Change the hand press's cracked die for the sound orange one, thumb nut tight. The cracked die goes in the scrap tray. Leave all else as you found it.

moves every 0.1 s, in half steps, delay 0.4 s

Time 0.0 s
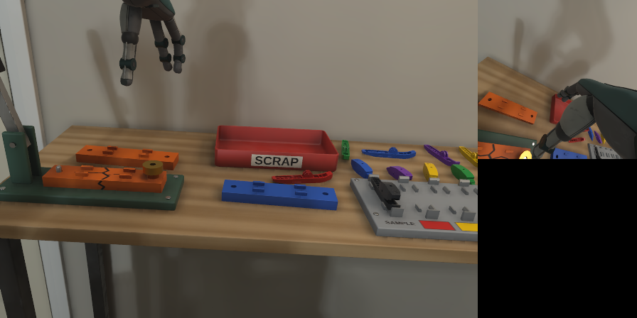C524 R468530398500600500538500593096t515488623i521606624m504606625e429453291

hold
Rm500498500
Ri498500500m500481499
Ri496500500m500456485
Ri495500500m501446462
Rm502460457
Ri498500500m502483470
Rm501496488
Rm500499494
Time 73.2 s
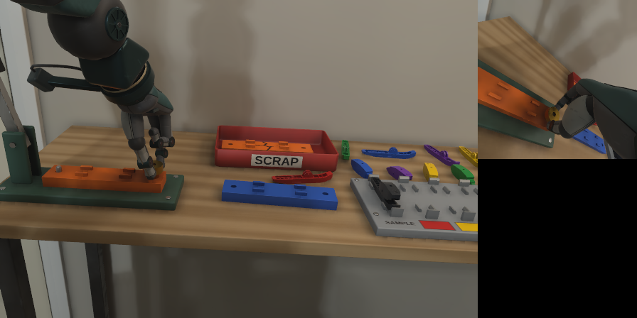C524 R471562382507600497533500594010t511529624i515564625m507544566e432454292

R500500497513530518500
R500500497513530518500t514528489
R502500496514528517500
R502500496516528515500t518527489
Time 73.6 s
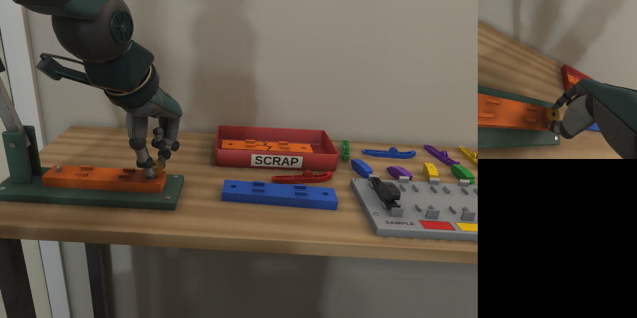C524 R472562382494600504552500585009t509530623i518564625m507545563e433454292

R500500497516526515500
R500500497516526515500
R500500497515524514500t521526489i502471487
R502500499509514508500
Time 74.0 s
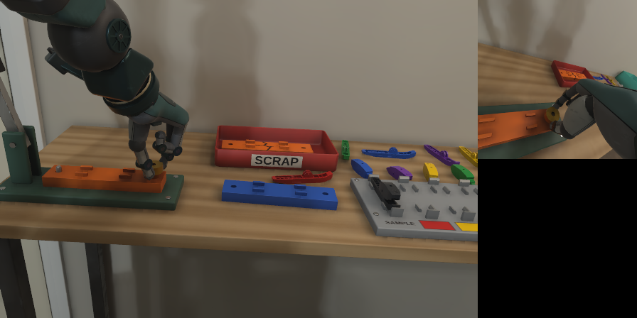C524 R472562382484597516569500573007t506532622i519564625m507545563e433454291

R500500500505506503500t523525490i503472488
Rt523526489i504473489
hold
R498500501500500500500
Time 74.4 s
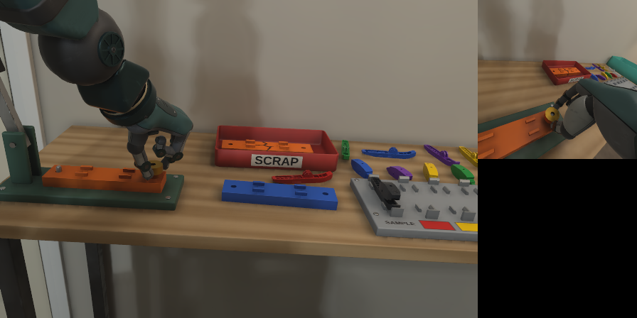C524 R472561381478593529580501560007t506533622i517565625m507545563e433453289

Rt507525490i497472487
hold
hold
Rt511524491
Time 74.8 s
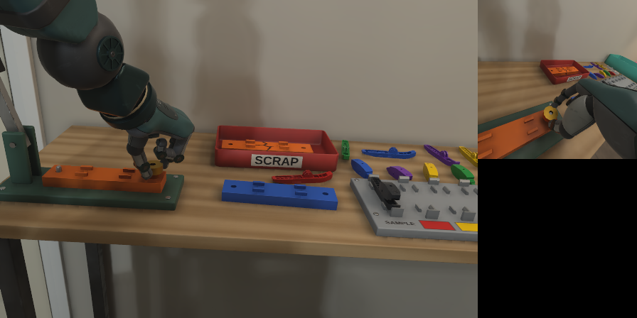C524 R472562380478593530581501559007t511532622i524564625m507545563e433453289

hold
R498500501500500500500
hold
hold
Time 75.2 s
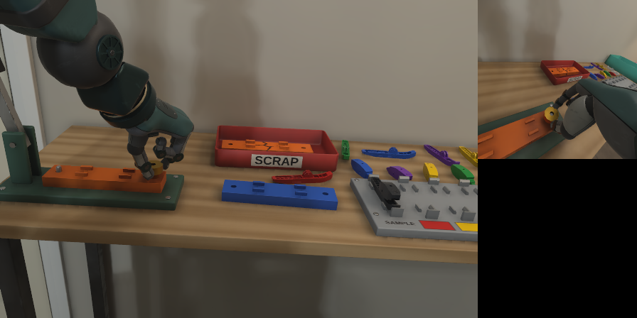C524 R472562381478593530580500559006t506534621i519564625m507545563e433453289

hold
R500500500
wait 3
R498500501499498498500t512521492
R495498504493492495500t506510497i500487496
R494498508489482491500t500499500i500501500
R494498508487478488500t500498500i500502500
R495498507485474486500t501497500i501504500
R497498505484474485500t504492501i499506500m500499503
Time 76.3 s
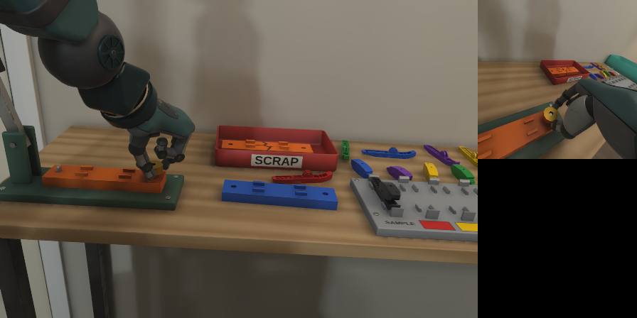C524 R472562381478593529580500560005t507534621i520564625m507545563e433453289

R498498504487472485500t508490502i497507500m500500506
R497500503487472485500t510490502i496503500m500500506
R497500503489472483500t506496502i497500500m500500506
R495500504490470482500t502500501m499499505
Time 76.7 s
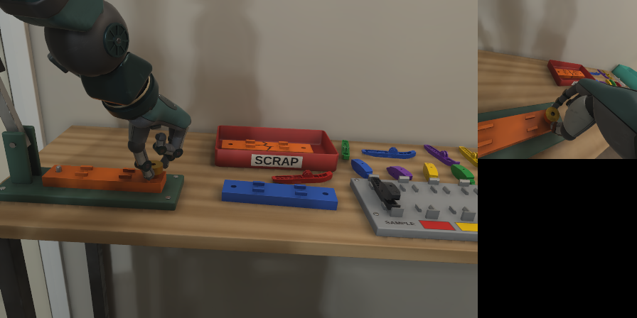C524 R472561382483597517570500571010t505531622i520567625m507545563e433453290

R495500504490470482500m499500504
R496500501490470482500
R496498501492470481500
R496498501493470480500
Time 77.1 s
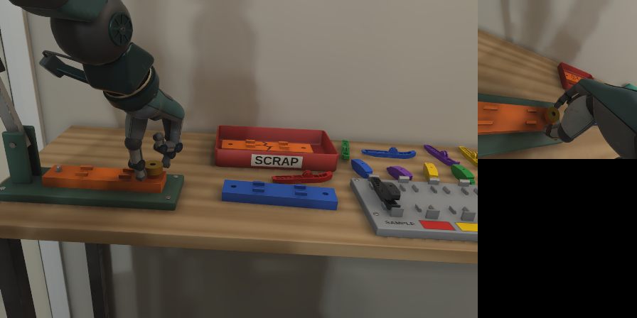C524 R472562382492600505554500584023t515520624i516572625m507544570e433454291

R496500501494472481500
R496502501494472481500
R496500501497474481500
R497500500498484489500
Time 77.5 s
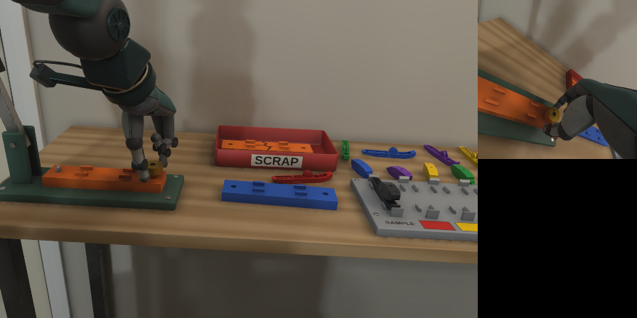C524 R471561382506600498534500594021t515522624i516572625m506544574e432454292

hold
hold
R500500500500500500500
hold
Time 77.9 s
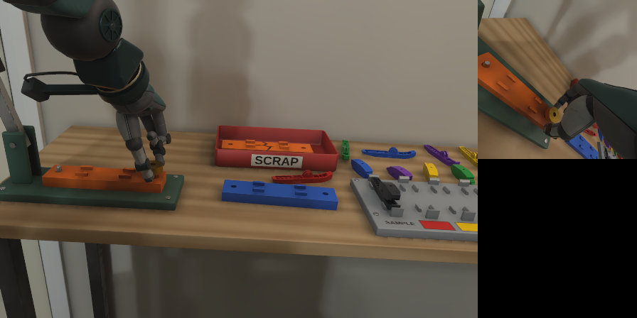C524 R471561382521598497514500599021t515522624i516572625m506544574e431454292

Rt500505500i499496500
hold
Rt500505500i500496500
Rt500504500i500495500
Rt500504500i500495500
Rt500501500i500499500
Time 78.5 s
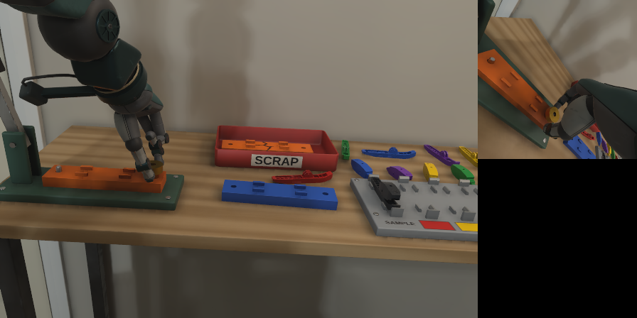C524 R471561382523597497512500599020t515523624i515571625m506544574e431454292

Rt501512497i502488497m500500499
Rt503524492i504476492m500500497
Rt504531487i505469487
Rm500500497
R500500500501506504500t504531487i505469486m500500497
R501500502503516513500m500500497
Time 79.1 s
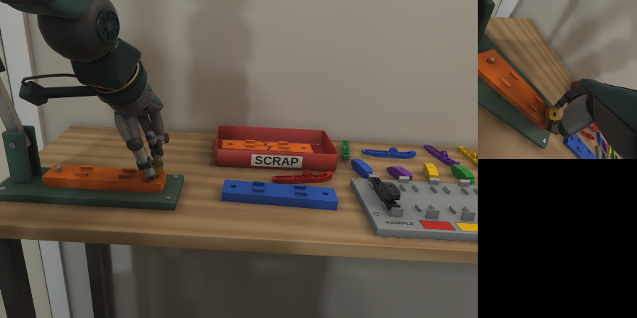C524 R471561382523597497512500599011t515529624i516566626m506544572e431454292

R503498500504526517500m500500497
R504498499504528520500
R504498499507530520500t508532487i506470487m500500497
R506498498507530520500
R507498496508530519500t511532487m500500497
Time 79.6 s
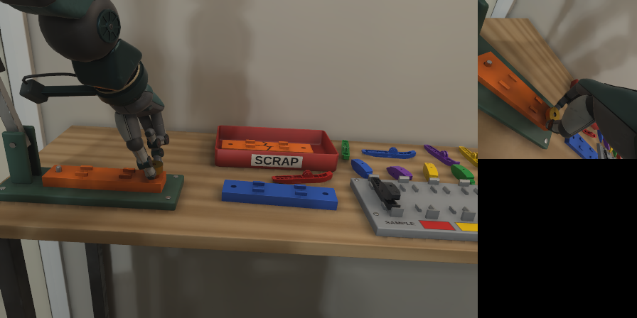C524 R471562382519598497517500599010t513529624i515565625m506544568e432454292

R507500496508530519500
R506500495510530518500
R503500497513530518500t512531487m500501499
R499500498513528518500
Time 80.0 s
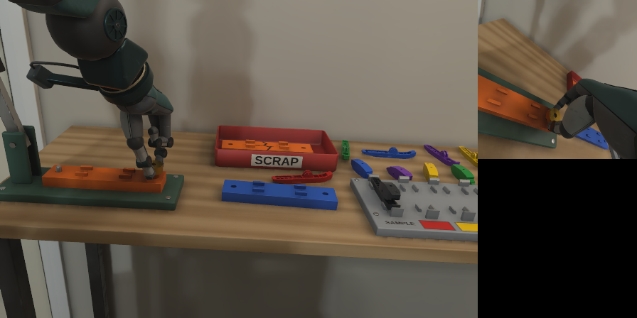C524 R471562382504600499537500593010t508529624i515565625m506544565e432454292

R499500498511528516500
R499500498513526515500t515530488i505472488
R500500497516526515500
R500502497516526515500
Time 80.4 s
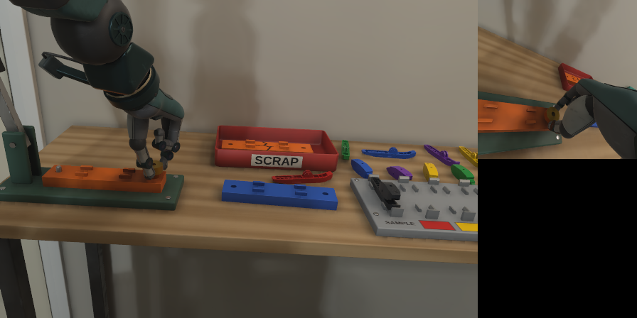C524 R472562382491599507557500582008t509531623i515564625m506544563e433454291

R499502498516524513500t518529488i503471487
R497502500513518510500
Rt520528488
hold
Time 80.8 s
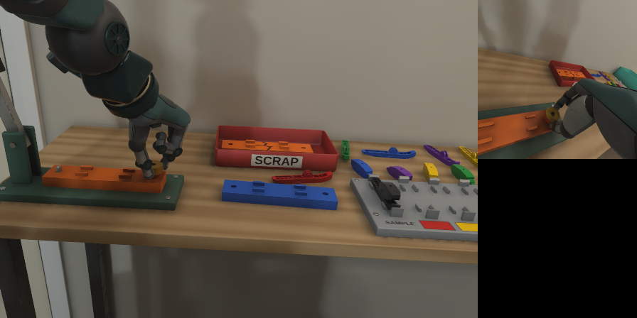C524 R472561381482596519572500569007t507532623i517564625m506545563e433453290

Rt522528488
hold
R498500504t513514496i501484495
R498498504t499500500i500499500
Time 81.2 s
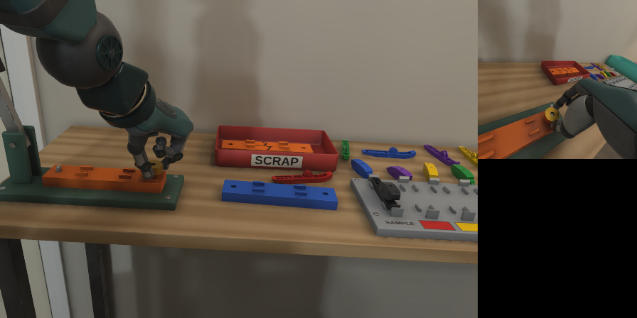C524 R472561381478593530580500560006t506534622i517565625m506545563e433453289

Rt500498500i500502500
R500496503t501496500i500504500
R500486500t505487501i500510500m500499503
R500470500t510472502i499523500m500499507
R499460498503498497500t512461501i499530500m500498507
R496460495508494491500t507468499i499527498m500500506
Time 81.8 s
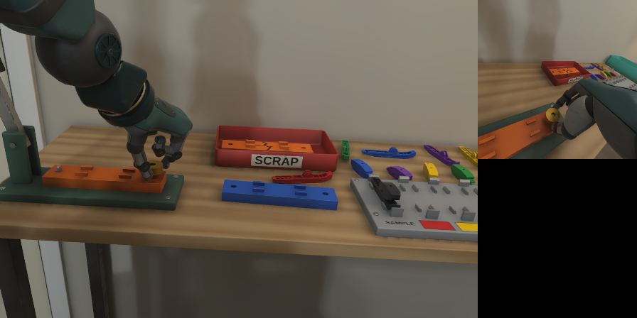C524 R471561382478593530580500560009t503532622i517567626m506545563e433453289

R495466491514490483500t503483498m500500505
R494470490518486474500
R494472490519486473500t500499500m500500502
R492474491519486470500m500500501
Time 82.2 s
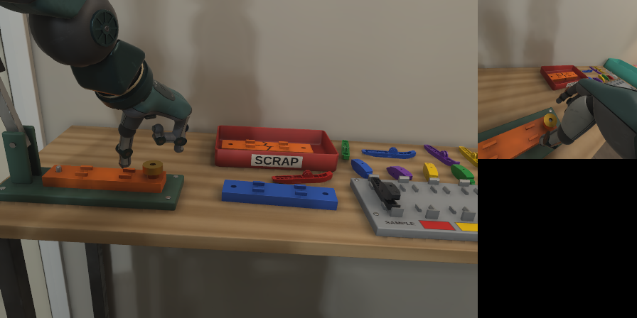C524 R471555382479593531580498560057t514497625i516596626m506543569e431451286

R491474489519488470500i499501500
R491474489519488470500
R492474491519490470500
R494476490519492470500
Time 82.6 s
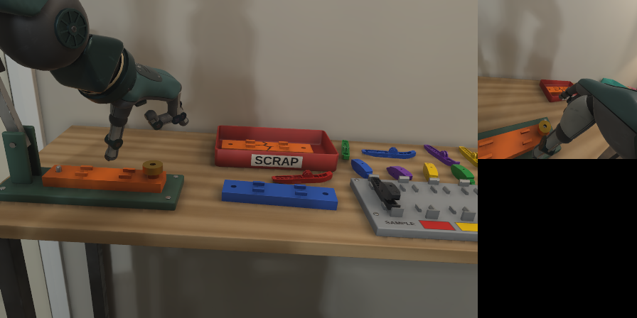C524 R471548380493590542572475565072t515487623i516605624m506543574e428448280

R494476490518492469500
R491476489518492469500
R492476491518494469500
R492476491520494467500
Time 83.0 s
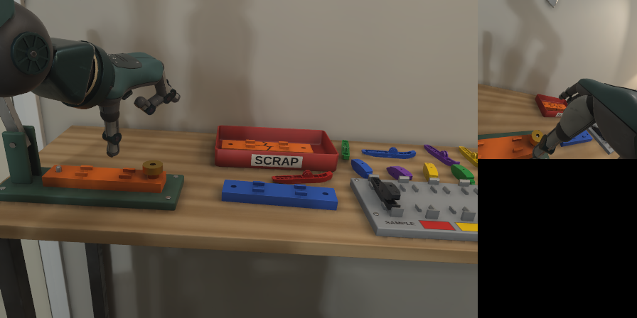C524 R470542378508583555558451566071t515488623i515604624m506543574e426447277

R492476491520496467500
R492478491518498469500
R494484492513498476500
R497492497
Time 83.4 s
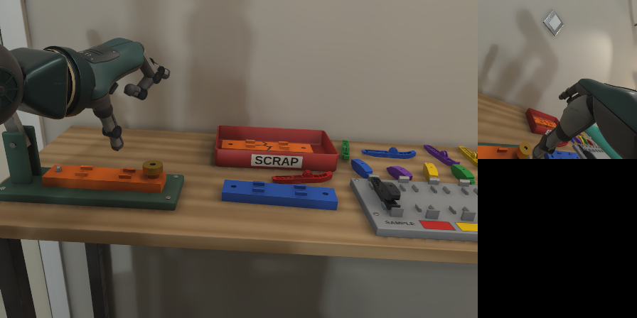C524 R469536376524571566541431560071t515488623i515604624m506543574e426446277

R500498500503500497500
hold
hold
hold
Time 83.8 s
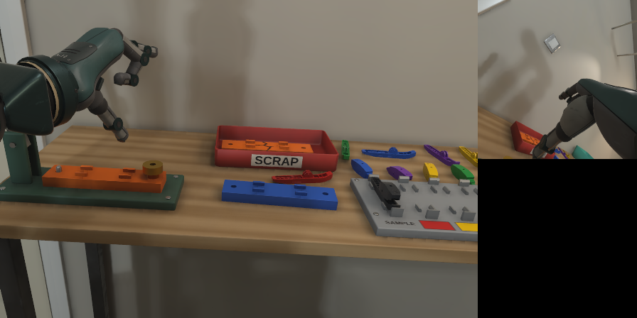C524 R468532374535558574524418552071t515488623i515604624m506543574e427448280

hold
hold
hold
hold
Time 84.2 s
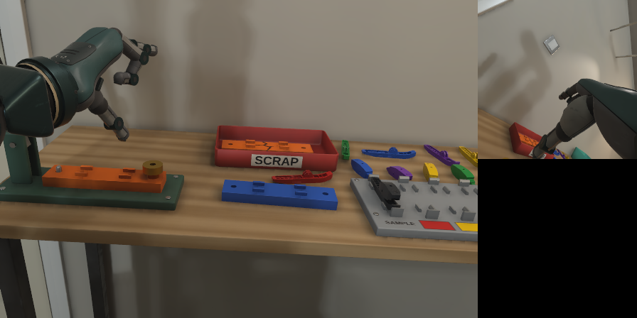C524 R468531374536557574524418551071t515488623i515604624m506543574e427448280

hold
hold
hold
hold
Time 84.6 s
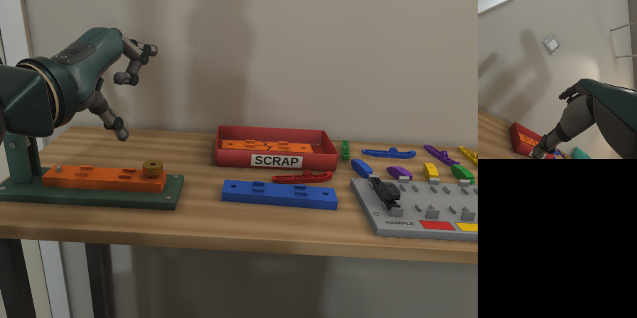C524 R468532374536557574524418552071t515488623i515604624m506543574e427448280

hold
hold
hold
hold
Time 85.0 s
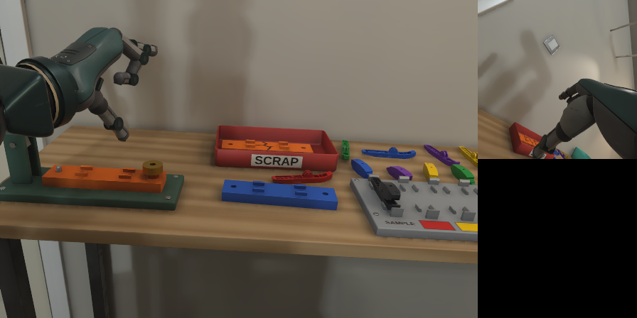C524 R468532374536557574524418552071t515488623i515604624m506543574e427448280

done
